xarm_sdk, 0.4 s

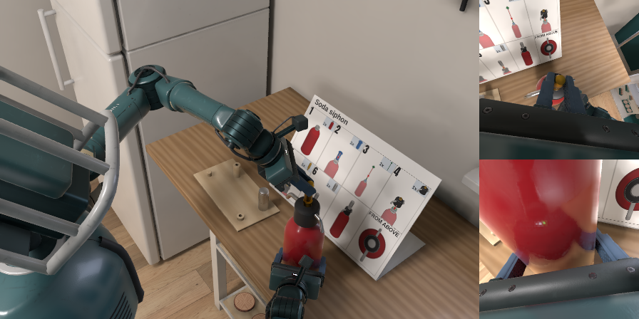R 536 190 64, 47 82 -32, 87 -50 0, 91. L 528 185 319, 64 -13 -76, -18 -98 1, 16. Base. Camera 210 -507 1075, 18 72 -67, 97 -24 0
right.set_servo_cartesian([536.4, 189.8, 64.4, 179.2, -71.2, 60.8])
right.set_gripper_position(705)
left.set_servo_cartesian([527.6, 185.4, 319.5, 179.2, -40.9, -9.9])
left.set_gripper_position(126)
base.move(0.0, 0.0, 0.0)

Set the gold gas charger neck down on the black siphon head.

right.set_servo_cartesian([536.4, 189.8, 64.6, 178.0, -71.1, 62.0])
right.set_gripper_position(618)
left.set_servo_cartesian([527.6, 185.2, 319.4, 179.2, -41.1, -9.9])
left.set_gripper_position(265)
base.move(-0.1, 0.2, 0.0)
